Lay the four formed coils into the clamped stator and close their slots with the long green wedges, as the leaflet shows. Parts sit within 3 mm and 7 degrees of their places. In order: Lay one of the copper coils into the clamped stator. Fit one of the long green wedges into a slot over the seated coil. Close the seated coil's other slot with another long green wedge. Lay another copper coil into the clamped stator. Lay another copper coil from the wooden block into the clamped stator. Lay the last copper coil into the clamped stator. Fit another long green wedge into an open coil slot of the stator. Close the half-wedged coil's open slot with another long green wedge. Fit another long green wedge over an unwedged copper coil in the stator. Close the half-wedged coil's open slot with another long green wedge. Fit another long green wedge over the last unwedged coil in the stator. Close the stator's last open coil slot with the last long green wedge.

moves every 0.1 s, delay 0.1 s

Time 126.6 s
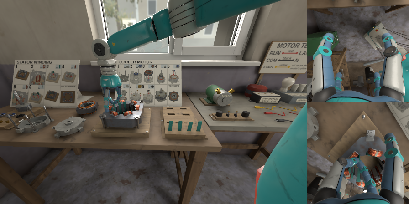C526 R457552350498600499600502497000t500494622i578500621m500504622r425500622e526478332 L408468267500600499574500567126t500573623i573500623m500427623r427500623e393440201 E459526

hold
R501499499t500513492m500481487
Rt500501500m500499500
R501496499t500499500m500501500
R501492499t500498499m500502499
R501487499t500497499m500503499
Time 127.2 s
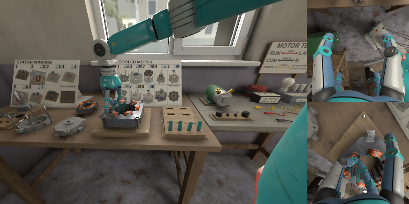C526 R458551350498600499600502497001t500492623i578500621m500506623r425500622e526477333 L408468267500600499574500567126t500573623i573500623m500427623r427500623e393440201 E459526

R503483498500502500500t500492500i505500497m500510500r494500497
R516481493500511500500t500488500i511500493m500513500r489500494
R531482488500522500500t500492501i514500491m500511501r485500491
R543489484500529500500r487500492e543479514 Le500499500
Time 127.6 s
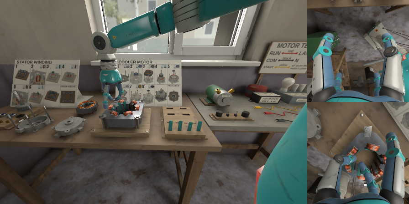C526 R460546348498600499600502490015t500485622i582500619m500513622r420500619e530473335 L408468267500600499574500567126t500573623i573500623m500427623r427500623e393440201 E459526

R548497480499533500500i509500494r490500493e545482511
R550500478499536500500i506500495r494500495
R550501478499536500500r496500497
R551501478499536499500i502500498r497500498
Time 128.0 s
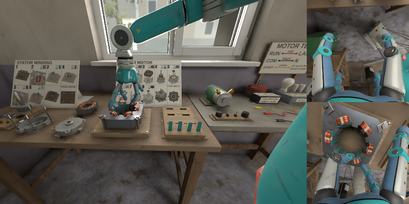C526 R480544341498600501584502445025t500481623i594500610m500519623r407500611e550466340 L408469267500600499574500567126t500573623i573500623m500427623r427500623e392440201 E459526

R551501478499536499500i503500497
R550501479499535499500
R549502479499535499500
R546507480500535500500i502500498
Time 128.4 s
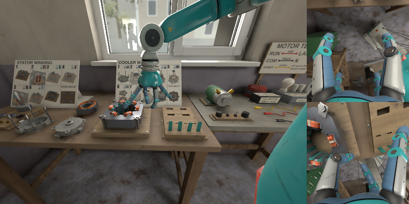C526 R503545332499600501544501410025t500481623i594500611m500519623r404500609e569462340 L408469267500600499574500567126t500573623i573500623m500427623r427500623e392440201 E459526

R541513483500532500500e530500493
R526516489499521499500
R511516495499511499500
R503510498i502500498
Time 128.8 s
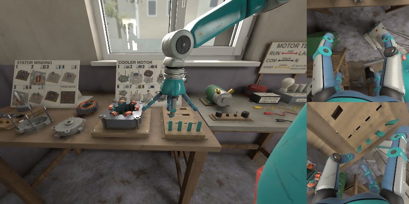C526 R519550326500600501501501400025t500481623i593500611m500519623r404500609e582462337 L408469267500600499574500567126t500573623i573500623m500427623r427500623e392440201 E459526

R501502499500501500500
hold
R500498500i502500498
hold
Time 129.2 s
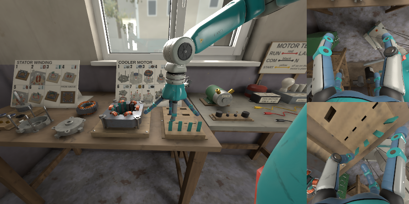C526 R520553325500600501497501400025t500481623i593500612m500519623r404500609e582464338 L408469267500600499574500567126t500573623i573500623m500427623r427500623e392440201 E459526

Ri502500498
R500499500i504500496
hold
R500499500
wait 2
R501506501t500504500m500496500
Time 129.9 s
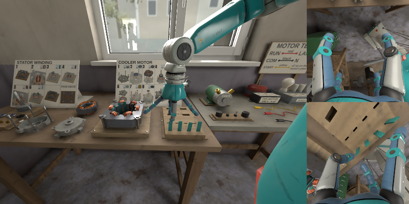C526 R520553326500600501497501400025t500481623i592500612m500519623r404500609e582464338 L408469267500600499574500567126t500573623i573500623m500427623r427500623e392440201 E459526

R502514502t500505500m500495500
R502515502t500505500m500495500
R502511501t500505500m500495500
R501507500t500505500m500495500
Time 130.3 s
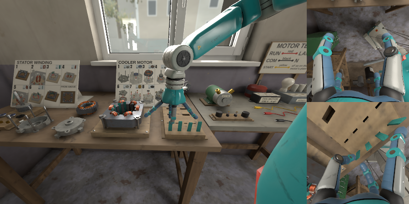C526 R520558326500600500497500400017t500485623i592500612m500515623r404500609e581466338 L408469267500600499574500567126t500573623i573500623m500427623r427500623e392440201 E459526

R501504499t500505500m500495500
Rt500505500m500494500
Rt500505500m500494500
Rt500505500m500494500
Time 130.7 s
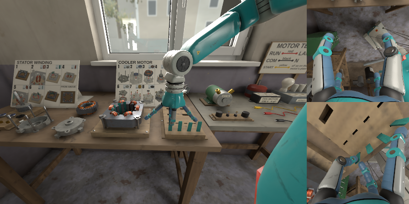C526 R520561327500600500497500400004t500492623i592500612m500509624r404500609e580468338 L408469267500600499574500567126t500573623i573500623m500427623r427500623e392440201 E459526

Rt500503500m500497499
R500498500t500510493i503500498m500484489r501500501
R500496500t500519485i501500500m500471476r504500503
R500489500t500525478i497500502m500465466r506500505
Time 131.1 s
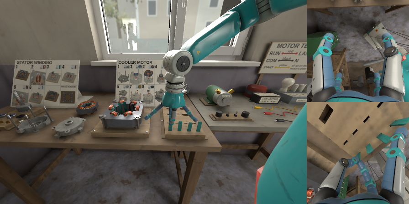C526 R520560327500600500497500400000t500494624i593500612m500507624r404500609e580468338 L408469267500600499574500567126t500573623i573500623m500427623r427500623e392440201 E459526

R500481499t500524480i494500504m500467469
R500467499500502500500i494500504r505500504
R498454501500505500500t500523481i497500502r505500504e510475494
R487451509500509500500r506500504e499474496
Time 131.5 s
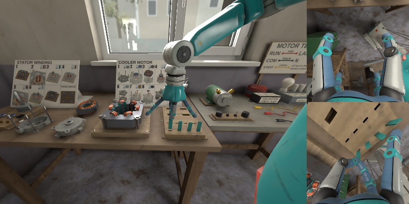C526 R520552327500600501496501400000t500496622i585500617m500505622r410500614e583464337 L408469267500600499574500567126t500573623i573500623m500427623r427500623e392440201 E459526

R473456519499513500500e486484501
R459472528499515500500e470496507
R451489533500516500500i502500499r504500502e456504510
R448498536500516500500r504500502e450507508
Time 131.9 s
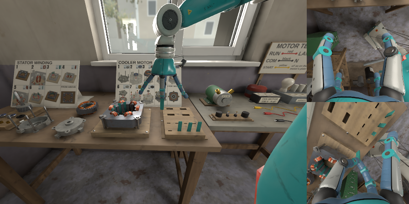C526 R509535334500600500478500402000t500496622i583500619m500505622r416500618e577457338 L408469267500600499574500567126t500573623i573500623m500427623r427500623e392440201 E459526

R449500536501515500500r505500503
R453501533501514500500
R458503529501513501500r504500502
R473509519501510501500r502500501
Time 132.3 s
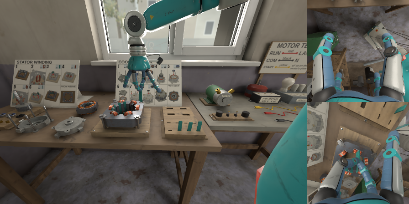C526 R486535349501600500457500410000t500496622i584500618m500505622r420500620e555460340 L408468267500600499574500567126t500573623i573500623m500427623r427500623e393440201 E459526

R488511509501506500500
R497507503
hold
R501499499500500501500
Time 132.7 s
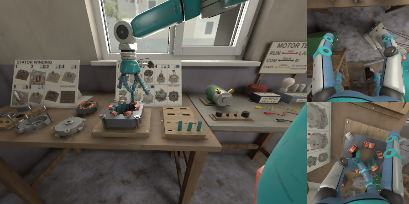C526 R478539355501600500448500415000t500496622i584500618m500505622r422500621e546464339 L408468267500600499574500567126t500573623i573500623m500427623r427500623e392440201 E459526

hold
R501499500
R502502501501500500500
R503505502
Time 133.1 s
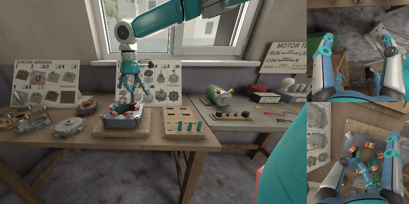C526 R479539355500600500448500415000t500496622i584500618m500505622r422500621e546465339 L408468267500600499574500567126t500573623i573500623m500427623r427500623e392440201 E459526

R503507502
R502506502
R502505500
R501504499
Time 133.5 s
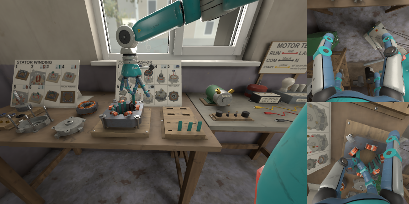C526 R479542356500600501448501415000t500496622i584500618m500505622r422500621e547466339 L408468267500600499574500567126t500573623i573500623m500427623r427500623e392440201 E459526

R501503499
R501502500
hold
R500499499
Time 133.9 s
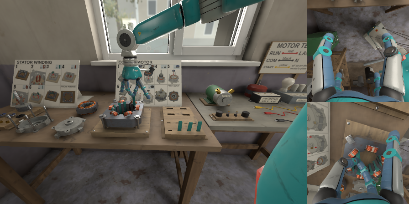C526 R480544356500600501448501415000t500496622i584500618m500505622r422500621e546467339 L408468267500600499574500567126t500573623i573500623m500427623r427500623e393440201 E459526

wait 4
R501498499
hold
R501498499
hold
hold
R501503499
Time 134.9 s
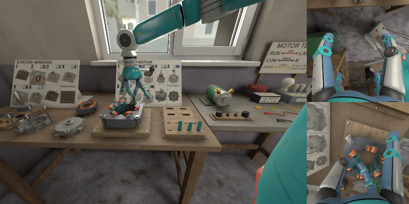C526 R480544356500600501448501415000t500496622i584500618m500505622r422500621e547467339 L408468267500600499574500567126t500573623i573500623m500427623r427500623e393440201 E459526

R501508499
R501512499
R501513500
R501511500
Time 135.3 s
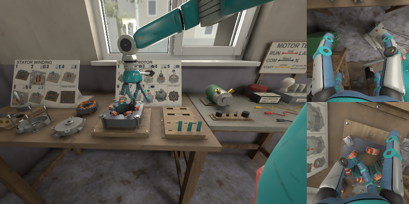C526 R480549356500600501448500415000t500496622i584500618m500505622r422500621e546470339 L408468267500600499574500567126t500573623i573500623m500427623r427500623e393440201 E459526

R501509499
R500505499
hold
hold
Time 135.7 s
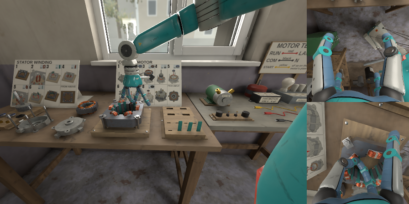C526 R480552356500600501448501415000t500496622i584500618m500505622r422500621e545472339 L408468267500600499574500567126t500573623i573500623m500427623r427500623e393440201 E459526

R501498499
Rt500518487m500473479r501500500
R501499499t500507496m500490494r501500500
Rt500499500m500501500r499500500
R501497499t500498500m500502500r499500500
R501493499t500497499m500503499
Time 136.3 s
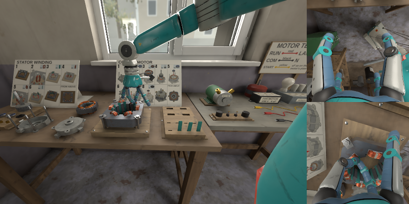C526 R480552356500600501448501415000t500494622i584500618m500507623r423500621e545472339 L408468267500600499574500567126t500573623i573500623m500427623r427500623e393440201 E459526

R501488499t500496499m500503499
R502485498500499500500t500489500i506500496m500511500r492500495
R512482492500496500500t500490501i505500497r487500492
R524480485500493500500i509500493r487500491
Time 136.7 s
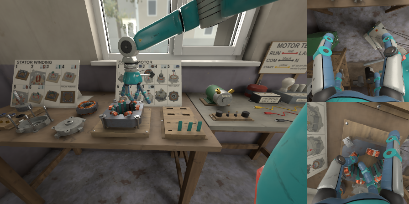C526 R480549355500600501448501414009t500489622i585500617m500511622r421500621e546470339 L408468267500600499574500567126t500573623i573500623m500427623r427500623e393440201 E459526

R538487477500489500500t500497501r489500492
R549496469500486500500r494500495
R553501466499485500500i504500496r494500495e549488497
R553502466499485500500t500499500r497500497e547489494
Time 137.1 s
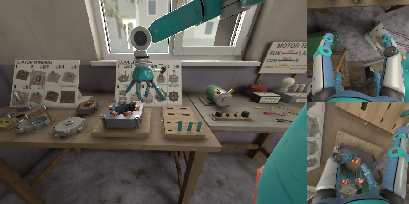C526 R495544346500600501462501407024t500481623i593500611m500519623r407500612e563463340 L408468267500600499574500567126t500573623i573500623m500427623r427500623e393440201 E459526

R553502466499484500500r498500498e546490490
R552503467499485500500
R546508470499486500500i501500499
R538513475500488499500
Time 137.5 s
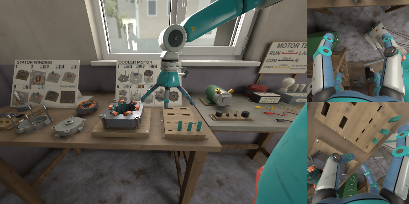C526 R519545332499600500484500401025t500481623i595500609m500519623r404500609e584459336 L408469267500600499574500567126t500573623i573500623m500427623r427500623e392440201 E459526

R524517485500492499500
R510515494
R502508498499499500500
R500502499
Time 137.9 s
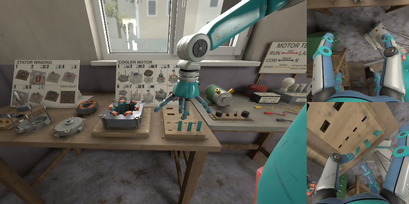C526 R530552325499600500497500400025t500481623i596500608m500519623r404500609e591461334 L408468267500600499574500567126t500573623i573500623m500427623r427500623e392440201 E459526

hold
hold
R501506501t500504500m500497500
R501513503501500500500t500505500m500496500
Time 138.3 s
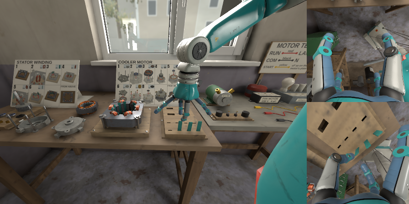C526 R530553325499600500497499400025t500481623i596500608m500519623r404500609e591461334 L408468267500600499574500567126t500573623i573500623m500427623r427500623e393440201 E459526

R501514503t500505500m500496500
R501511501t500505500m500496500
R500507500t500505500m500496500
R500504500t500505500m500496500
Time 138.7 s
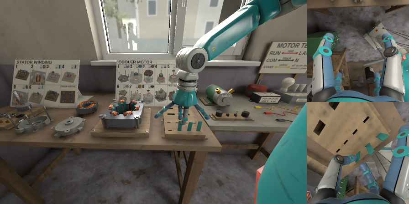C526 R530559326500600500497500400014t500487623i596500608m500515623r404500609e589464335 L408468267500600499574500567126t500573623i573500623m500427623r427500623e392440201 E459526

Rt500505500m500495500
Rt500505500m500495500
Rt500505500m500495500
Rt500505500m500495500
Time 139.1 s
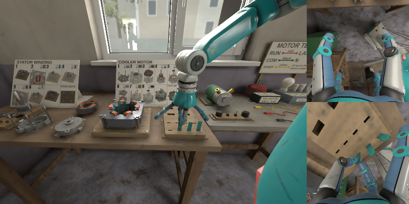C526 R530560326500600500497500400003t500493623i596500608m500510623r404500609e589465335 L408468267500600499574500567126t500573623i573500623m500427623r427500623e392440201 E459526

R500497499m500495500
R500495499t500505497i500500501m500491495r501500501
R500490500t500515489i498500502m500477483r504500504
R501482500t500524480i495500504m500467469r505500504
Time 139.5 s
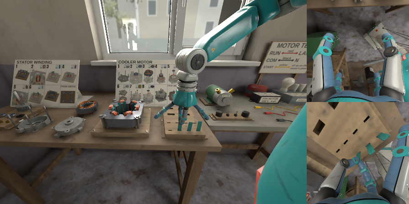C526 R530559326500600500497500400000t500495624i596500608m500507624r404500609e589465335 L408468267500600499574500567126t500573623i573500623m500427623r427500623e393440201 E459526

R500467500500502500500t500525479i495500504m500467468r505500504e508481494
R497453501500505500500t500525479i495500504m500466468r505500504
R485451508500508500500i495500504m500467469r505500504
R471457516500511499500t500524480i495500504r506500504
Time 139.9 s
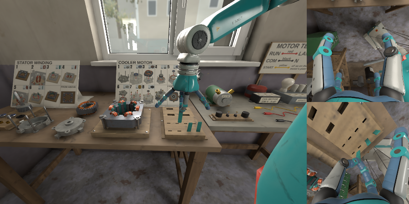C526 R527542328499600501490501400000t500497622i590500613m500506622r411500614e592456333 L408469267500600499574500567126t500573623i573500623m500427623r427500623e392440201 E459526

R456473525500512499500i494500504r506500504
R447490530500513500500i494500504r505500503
R445498531500513500500i494500504r505500503e447506514
R445499531500512500500i494500503r505500503e446506510
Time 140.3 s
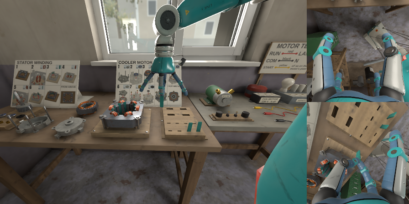C526 R508535338500600500473500404000t500496622i584500617m500506622r416500618e580456337 L408469267500600499574500567126t500573623i573500623m500427623r427500623e392440201 E459526

R445498531501512501500i495500503e446508506
R446499531501512501500
R449502530501511500500i496500502
R456504526501510500500
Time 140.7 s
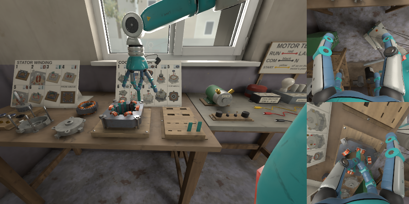C526 R484535352500600500457500410000t500496622i579500620m500506622r420500620e555460340 L408469267500600499574500567126t500573623i573500623m500427623r427500623e392440201 E459526

R472508517501508501500
R487511508501505501500
R497507503
hold
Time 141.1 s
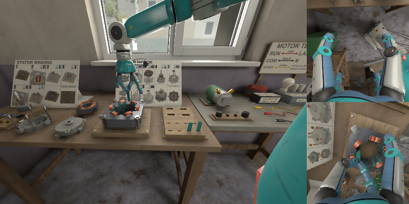C526 R473539358500600500448500415000t500496622i576500622m500506622r421500621e540466338 L408469267500600499574500567126t500573623i573500623m500427623r427500623e392440201 E459526

hold
hold
R502502501
R503505503
R503506502501500500500
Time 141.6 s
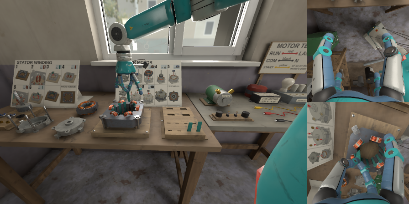C526 R473540358500600501448501415000t500496622i576500622m500506622r421500621e540467338 L408469267500600499574500567126t500573623i573500623m500427623r427500623e392440201 E459526

R503506501
R502505500
R501504500
R500503499
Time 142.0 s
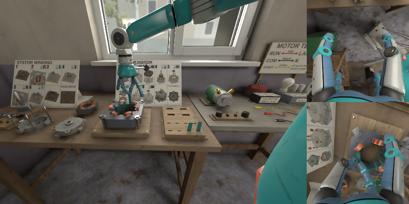C526 R474543359500600501448501415000t500496622i576500622m500506622r421500621e540468338 L408469267500600499574500567126t500573623i573500623m500427623r427500623e392440201 E459526

R500502499
hold
hold
hold
